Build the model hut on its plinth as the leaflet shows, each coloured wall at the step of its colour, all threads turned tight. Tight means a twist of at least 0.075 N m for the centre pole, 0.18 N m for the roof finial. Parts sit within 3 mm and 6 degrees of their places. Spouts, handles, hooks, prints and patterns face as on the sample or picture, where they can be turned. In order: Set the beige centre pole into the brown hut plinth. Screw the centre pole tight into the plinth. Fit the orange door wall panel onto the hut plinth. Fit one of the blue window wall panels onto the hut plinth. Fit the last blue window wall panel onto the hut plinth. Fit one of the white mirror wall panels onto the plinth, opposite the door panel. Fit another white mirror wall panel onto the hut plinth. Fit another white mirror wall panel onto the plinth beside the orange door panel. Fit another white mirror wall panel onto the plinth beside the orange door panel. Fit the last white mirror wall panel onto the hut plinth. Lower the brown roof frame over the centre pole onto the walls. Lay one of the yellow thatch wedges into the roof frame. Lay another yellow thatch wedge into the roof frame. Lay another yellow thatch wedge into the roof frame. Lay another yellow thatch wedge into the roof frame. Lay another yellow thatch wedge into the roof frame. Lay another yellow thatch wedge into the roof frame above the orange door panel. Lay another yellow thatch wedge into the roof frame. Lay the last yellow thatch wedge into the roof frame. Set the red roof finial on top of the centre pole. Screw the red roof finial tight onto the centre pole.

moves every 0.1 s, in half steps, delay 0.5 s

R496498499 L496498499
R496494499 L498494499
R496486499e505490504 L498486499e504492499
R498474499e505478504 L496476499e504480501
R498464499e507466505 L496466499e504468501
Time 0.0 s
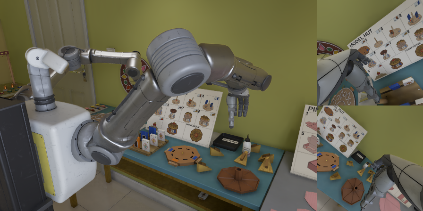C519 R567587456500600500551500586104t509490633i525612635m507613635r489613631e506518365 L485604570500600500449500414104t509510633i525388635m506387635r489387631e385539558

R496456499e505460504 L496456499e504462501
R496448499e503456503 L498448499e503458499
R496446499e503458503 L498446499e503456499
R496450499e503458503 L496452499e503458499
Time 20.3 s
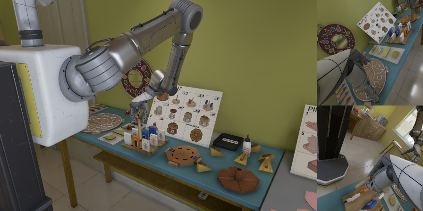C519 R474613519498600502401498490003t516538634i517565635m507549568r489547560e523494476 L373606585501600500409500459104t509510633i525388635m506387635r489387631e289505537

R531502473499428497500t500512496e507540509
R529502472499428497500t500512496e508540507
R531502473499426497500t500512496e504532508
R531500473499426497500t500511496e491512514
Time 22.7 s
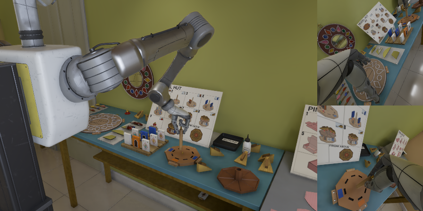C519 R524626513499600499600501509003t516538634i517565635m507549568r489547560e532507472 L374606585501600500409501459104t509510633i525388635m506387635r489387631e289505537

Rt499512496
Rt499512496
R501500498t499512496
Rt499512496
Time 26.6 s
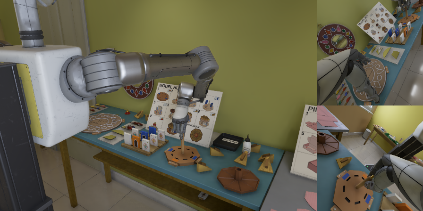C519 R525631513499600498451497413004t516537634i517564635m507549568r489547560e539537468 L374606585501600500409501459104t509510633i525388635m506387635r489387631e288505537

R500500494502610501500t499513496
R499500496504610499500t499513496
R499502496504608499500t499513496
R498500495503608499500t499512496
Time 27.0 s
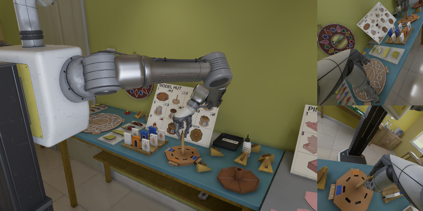C519 R525632513498600499403498476004t516537634i518564635m507549568r489547560e547539450 L374606585501600500409501459104t509510633i525388635m506387635r489387631e289505537

R495500496503610499500t499512497i501490497
R494500498504608499500t499512497e490420545
R494498500504608499500t499513496e488440557
R497498497501600498500t500514496i501492498e492488540
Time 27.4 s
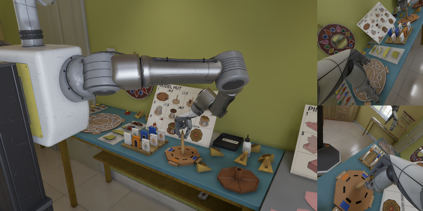C519 R526632513498600501417498555004t516537634i518564635m507549568r489547560e553536430 L374606585501600500409500459104t509510633i525388635m506387635r489387631e289505537

R499502491499580497500t500514496e500520519
R496502492499554496500t500514496i501492497e502528513
R496500494499526496500t500514496i501491497
Rt500513496
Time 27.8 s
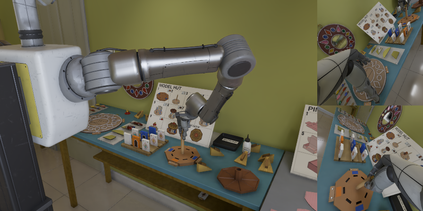C519 R526632513499600502483497599004t516536635i518563635m507549568r489547560e553522428 L374606584500600500409500459104t509510633i525388635m506387635r489387631e289504538

Rt499512496i501489496
Rt499512496
Rt499511496i501491497
Rt498501500i501502501m500497506
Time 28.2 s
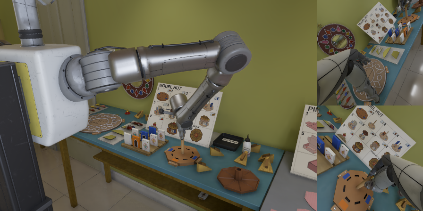C519 R526632513500600502538498592004t516537634i518564636m507549567r489547560e552523433 L374606585501600500409500459104t509510633i525388635m506387635r489387631e289504538

Rt495485503i501520504m499499531r500499503
Rt494466502i503533502m498528559r500499505
R498498499t493458498i506532499m499556556r500496508
Ri506524497m501561531r500497508
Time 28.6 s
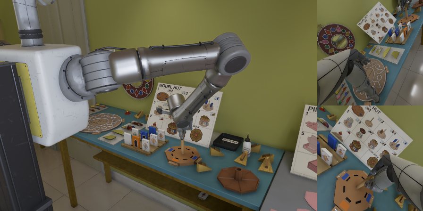C519 R526632512501600502545498589003t516538634i517565635m507549568r489547560e552524434 L374606585501600500409500459104t509510633i525388635m506387635r489387631e289504537

Rt498484496i505516497r500499505
Rm501516500r500500503
Rm500506500
Rm500503500
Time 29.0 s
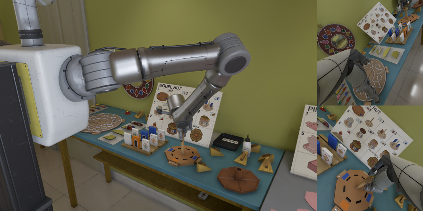C519 R526632512502600502545498589030t514522637i518585639m506549604r489546563e552524434 L374606585500600500409500459104t509510633i525388635m506387635r489387631e289504537

Rt500501501m500499500
R501498498500486500500t501508501i500496500m500495500e505508481
R501498498500464500500t502511501i500493501m500492500
R501500498500436500500t502512500i500491500m500490500
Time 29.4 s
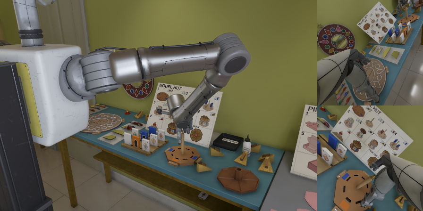C519 R526632512502600502544498590103t509491633i525612635m506610635r489543571e552524434 L374606585500600500409500459104t509510633i525388635m506387635r489387631e289504537

R500498500500410500500t502510500i500491500m500490500
R501498498499396502500t502510500i500490500m500490500
R501498498499392502500t502510500i501490500m500490500
R501500496499390502500t502510500i500490500m500489500
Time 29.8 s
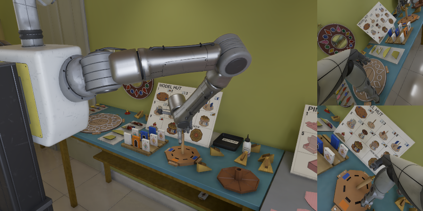C519 R526632513502600502541498591102t509493634i525611635m506610635r489543572e552524432 L374606585501600500409501459104t509510633i525388635m506387635r489387631e289505537

R499500496499390502500t502510500i500490500m500489500e497536539
R499500497497392501500t502509500i500490500m500489500
R499498497497392501500t501509500i500489500m500490500
R498496499498390499500t501508500i500489500m500490500
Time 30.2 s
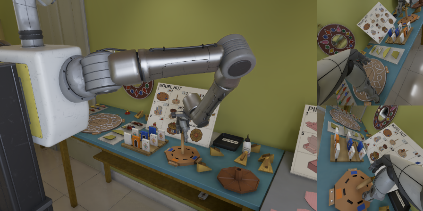C519 R525632513501600502482498598074t512508634i525598636m506597635r489543572e553524426 L374606585501600500409501459104t509510633i525388635m506387635r489387631e289505537

R498498499498392499500t501506500i500494500m500495500
R498498499498390499500t500502500i500495500m500495500
R497498497496390499500t500502500i500497500e454506605
R497498497497390497500t500502499i500497499m500498499r500500499
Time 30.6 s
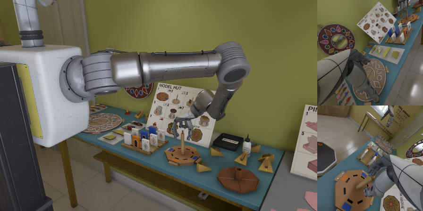C519 R525632513499600502416498555047t514520634i525585636m506583635r489543572e553530433 L374606585500600500409500459104t509510633i525388635m506387635r489387631e289505537

R499498497499392497500t500500501i500499500m500499500r500501500
R499498497499390497500t499500500i500499500
R501496498499390497500t500504499i500497499m500497499r500500499e453476570
R501496498499390497500t500502500i500499500m500499500r500499500
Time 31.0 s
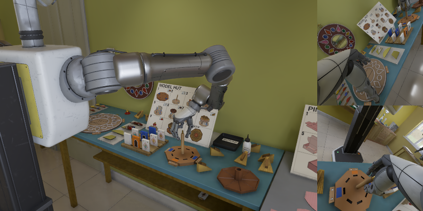C519 R525632513498600501405498467029t515528634i525574636m506573635r489543572e547534452 L374606585500600500409500459104t509510633i525388635m506387635r489387631e289505537

R501498496499390497500t500499500i500501500m500501500
R499498496499390497500r500500501
R501498498499390497500t500499500
R501498498499390497500
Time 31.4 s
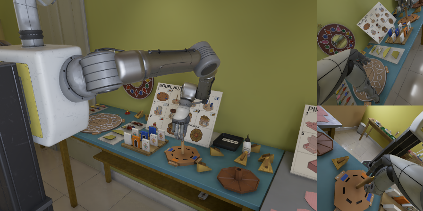C519 R525632512499600500458500409026t515529634i525571635m506571635r489544571e538532468 L374606585500600500409500459104t509510633i525388635m506387635r489387631e289505537

R503498499501390498500
R501496498500404500500e500472494
R501496498500428500500e512490483
R501498498501456498500
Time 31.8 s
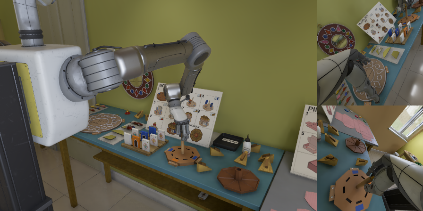C519 R525632512499600500537500407026t515529634i525571635m506572635r489543572e532524477 L373606585501600500409500459104t509510633i525388635m506387635r489387631e289505537

R501500498501480498500
R499500497
hold
hold
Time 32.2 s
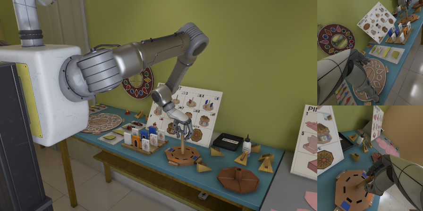C519 R525632513500600500587500450026t515529634i525572635m506572635r489543572e530516478 L373606585501600500409501459104t509510633i525388635m506387635r489387631e289505537

hold
Rt500501500i500499500m500499500
Rt501504500i500496500m500496500
Rm500496500
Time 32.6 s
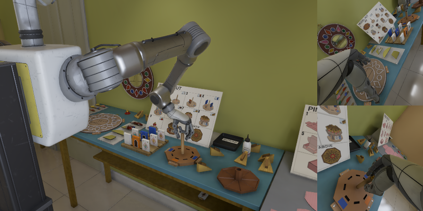C519 R525632513500600500595500469026t515529634i525572635m506572635r489543572e531515477 L374606585501600500409500459104t509510633i525388635m506387635r489387631e289504537

Rt501504500i500496500m500496500
Ri500496500m500496500
Rt500503500i500496500m500496500
Rt500503500i500496500m500495500
Rt500503500i500496500m500495500
Rt500498500i500495500m500495500
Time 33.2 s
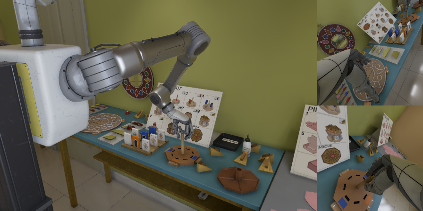C519 R525632513500600500595500469021t516532634i526569635m506569635r489543572e531515477 L374606585501600500409501459104t509510633i525388635m506387635r489387631e289504537

Ri500501500m500495500
Rt500505499i499499499m500499499r500500499
Rt501510498i499496498m500498498r500500497
Rt501511497i499495498m500497497r500500497
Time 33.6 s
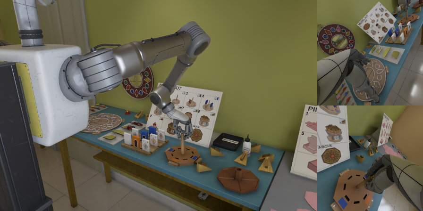C519 R525632513500600500595500469012t516535634i526564635m506563635r489543572e531515477 L373606585501600500409501459104t509510633i525388635m506387635r489387631e289504537

Rt500507498i499496499r500500497
Rt500507498r500500497
Rt500507499i499495499m500497499r500500497
R501498498500506500500t500507499r500500497
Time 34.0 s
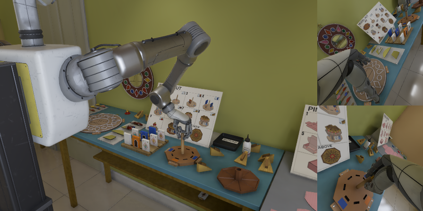C519 R526632512500600500595500469011t516534634i526563636m506560636r489543572e531515477 L374606585501600500409500459104t509510633i525388635m506387635r489387631e289504537

R501498498500526500500t500507498r500501497
R501500496500550500500t500507497r500501497
R501500496500578500500t500508497m500496498r500501497
R501500496502598501500t500509497r500501498
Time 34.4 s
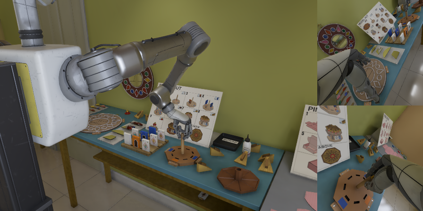C519 R525632513500600500595500469009t516536634i525563635m507560635r489543568e531515477 L373606585501600500409500459104t509510633i525388635m506387635r489387631e289504537

R501500496502608501500t500511497i499495498m500496498r500501498
R499500496500610500500t500511497r500501499
R499500496501610503500t500511497r500502499
R499500496501610503500t500511497m499496498
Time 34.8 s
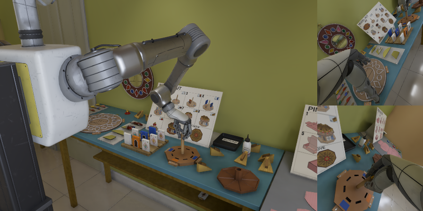C519 R525632513500600500590500456009t516536634i525562636m507561635r489544564e531517477 L373606585501600500409501459104t509510633i525388635m506387635r489387631e289504537

R501500496502610501500t500511497i499494498e526536465
R499500496502610501500t500511497
R500500494502610501500t500511497
R502500494502610501500t500511497m500497499
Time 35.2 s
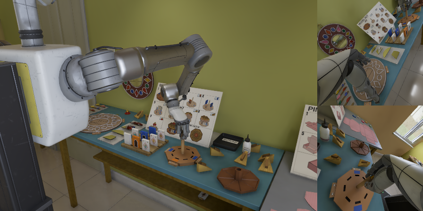C519 R525632513501600500528499404009t516536634i525562635m507560635r489545561e533527476 L373606585501600500409501459104t509510633i525388635m506387635r489387631e289504537

R500500494502610501500t500512496i499495498m500498499
R499500496502612501500t500512496
R499500496501610503500t500512496e533494408
R498500495504610501500t500512497
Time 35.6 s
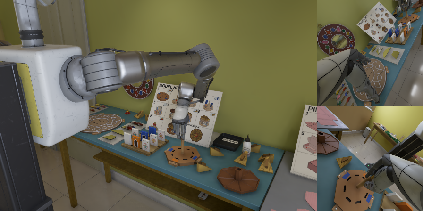C519 R525632513501600500458500409008t516536634i525562635m506560635r489547560e539535467 L374606585501600500409501459104t509510633i525388635m506387635r489387631e289505537

R498500495502610501500t500512497
R498498495502610501500t500512497m500498500
R498500495502610501500t500512497
R497500497504610499500t500511496
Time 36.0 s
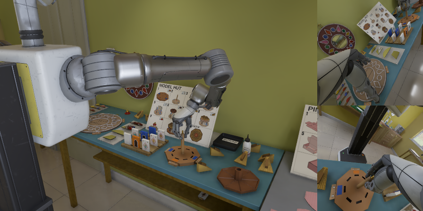C519 R525632513501600499405501469008t516536634i525561635m506559634r489547560e548537450 L374606585501600500409501459104t509510633i525388635m506387635r489387631e289505537

R494500498504610499500t499511497m500497499
R492498499502610501500t499511497e487428548
R493496502502610501500t499511497m500498499e486448557
R498500499501610498500t500513496i499496499e491500542
